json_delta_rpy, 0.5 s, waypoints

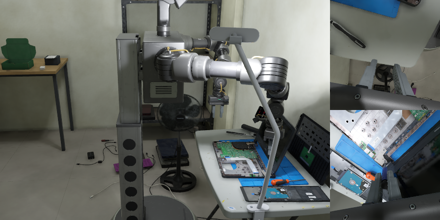R 523 -250 128, 4 -1 -100, 58 82 2, 11. L 372 216 115, 0 0 -100, -100 -5 0, 33. Base. Camera -1 -1473 803, 4 93 -36, 100 -4 1

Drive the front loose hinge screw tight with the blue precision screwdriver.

{"right": {"position": {"x": -1.7, "y": -0.5, "z": -2.3}, "rotation": {"roll": 2.8, "pitch": -0.2, "yaw": -51.4}, "grip": 0.00}, "left": {"position": {"x": 0.3, "y": -0.4, "z": 0.5}}}
